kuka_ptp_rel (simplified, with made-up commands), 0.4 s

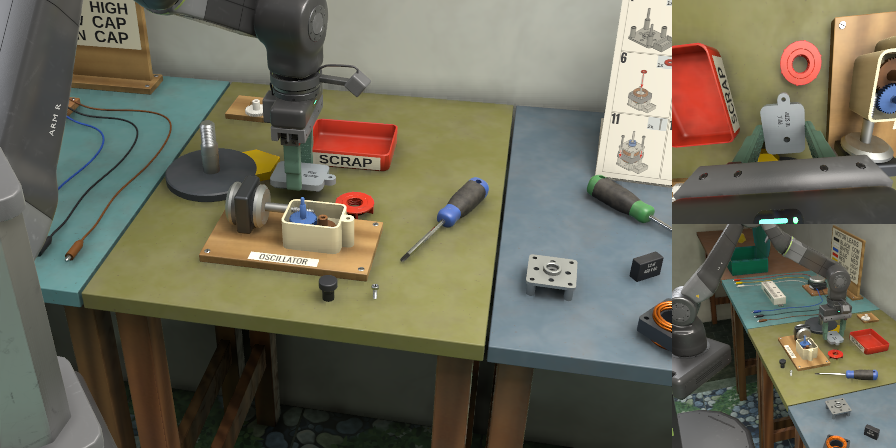R joints 57 44 74 0 61 -106, 305 -506 38, 0 0 -100, -75 66 0, 57. Torso joints 355. Base. Camera -702 -4 700, 73 -40 -56, -49 -87 -1

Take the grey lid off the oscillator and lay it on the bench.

PTP_REL {A1 0.02, A2 1.36, A3 0.61, A4 0.00, A5 -1.97, A6 -0.02}
GRIP(53.0)
